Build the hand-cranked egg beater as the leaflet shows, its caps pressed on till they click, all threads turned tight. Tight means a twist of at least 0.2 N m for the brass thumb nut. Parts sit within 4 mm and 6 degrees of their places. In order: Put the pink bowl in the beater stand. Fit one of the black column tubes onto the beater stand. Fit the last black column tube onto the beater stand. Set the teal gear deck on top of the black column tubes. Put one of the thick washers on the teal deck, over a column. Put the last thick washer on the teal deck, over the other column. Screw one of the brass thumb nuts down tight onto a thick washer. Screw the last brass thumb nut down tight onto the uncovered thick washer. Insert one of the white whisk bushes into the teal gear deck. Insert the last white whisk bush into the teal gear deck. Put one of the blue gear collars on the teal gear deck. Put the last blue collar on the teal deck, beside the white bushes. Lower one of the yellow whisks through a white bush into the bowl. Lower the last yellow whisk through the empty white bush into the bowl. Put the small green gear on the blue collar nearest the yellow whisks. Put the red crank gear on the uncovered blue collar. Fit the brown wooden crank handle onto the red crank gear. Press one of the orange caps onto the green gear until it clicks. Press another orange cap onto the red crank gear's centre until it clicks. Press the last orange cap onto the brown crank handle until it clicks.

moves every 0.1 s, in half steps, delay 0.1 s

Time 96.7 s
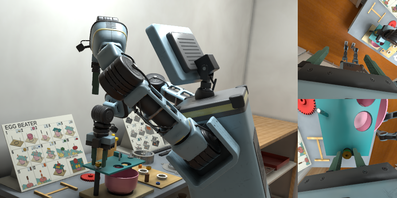C509 R460640677500600500593500462035e511559728 L464552609500600500526500597110e483531543

hold
R500500500500450500500e500500500
R500500500500402500500
R500500500500386500500
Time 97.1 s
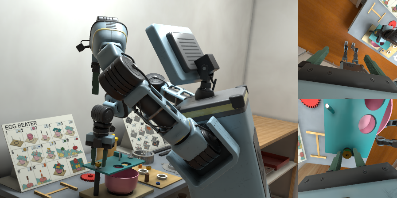C509 R460640677500600500600500509035e511560728 L464552609500600500526500597110e483531543

R500500500500386500500e499518508
R500500500500384500500
R500500500500384500500e499512504
R500500500500386500500
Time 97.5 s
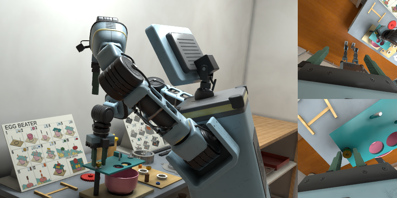C509 R460640677500600500565500576035e511564730 L464552609500600500526500597110e483531543

R500500500500386500500
R502504500502384498500e498512502
R498498500500384500500
R500500500500386500500
